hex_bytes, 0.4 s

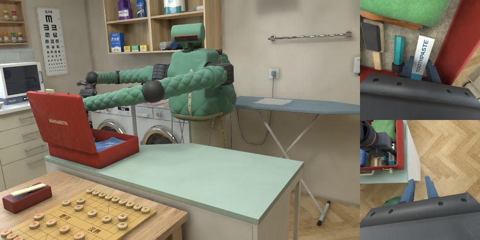R -648 376 2009, -21 86 -46, -90 0 43, 27. L -598 535 1787, 0 100 0, -82 0 58, 31. Base. Camera 1375, -1 24 97, 100 5 0

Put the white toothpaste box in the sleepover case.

800800800800800800C017FF80283C8017E07E3C48800800800
